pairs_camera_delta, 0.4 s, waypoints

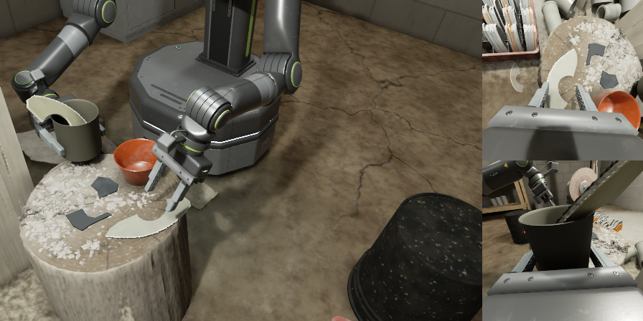R -364 -48 926, 72 63 -31, -66 45 -60, 94. L -161 71 825, -49 79 36, -73 -60 34, 54. Camera 989, 11 -73 -67

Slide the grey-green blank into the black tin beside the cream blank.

R: position x=-1 y=-1 z=+0 rotation rx=-0.1 ry=+0.0 rz=+0.0 grip=-6 | L: position x=+14 y=+17 z=+2 rotation rx=-8.4 ry=+8.4 rz=+2.7
